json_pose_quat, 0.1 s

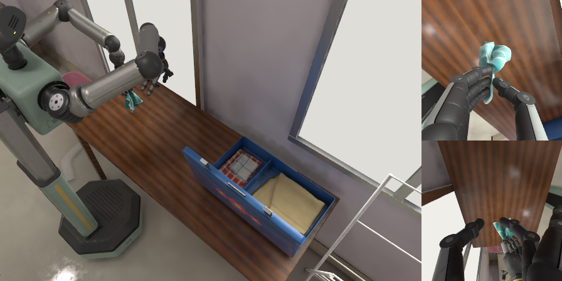R 547 -213 358, -1 7 -100, -100 2 1, 27, tips 0 -23 145, 23 102 129, 0 21 146, -23 101 131. L 480 11 210, 1 -1 -100, 77 -64 1, 0, tips 0 10 145, 23 -8 147, 0 -8 147, -23 -8 147. Base. Camera -194 -1165 1452, 46 39 -80, 64 -76 0
{"right": {"position": [0.547, -0.213, 0.358], "rotation": [0.020, -0.700, 0.713, 0.027], "gripper": 0.027, "thumb": [0.000, -0.023, 0.145], "index": [0.023, 0.102, 0.129], "middle": [0.000, 0.021, 0.146], "ring": [-0.023, 0.101, 0.131]}, "left": {"position": [0.480, 0.011, 0.210], "rotation": [0.007, 0.906, 0.423, 0.000], "gripper": 0.000, "thumb": [0.000, 0.010, 0.145], "index": [0.023, -0.008, 0.147], "middle": [0.000, -0.008, 0.147], "ring": [-0.023, -0.008, 0.147]}, "base": [0.000, 0.000, 0.000]}

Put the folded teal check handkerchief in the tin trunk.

{"right": {"position": [0.547, -0.213, 0.359], "thumb": [0.000, -0.024, 0.145], "index": [0.023, 0.103, 0.129], "middle": [0.000, 0.022, 0.147], "ring": [-0.023, 0.103, 0.129]}, "left": {"position": [0.479, 0.012, 0.218], "rotation": [0.007, 0.878, 0.478, -0.004], "thumb": [0.000, 0.007, 0.144], "middle": [0.000, -0.004, 0.145], "ring": [-0.023, -0.007, 0.147]}}
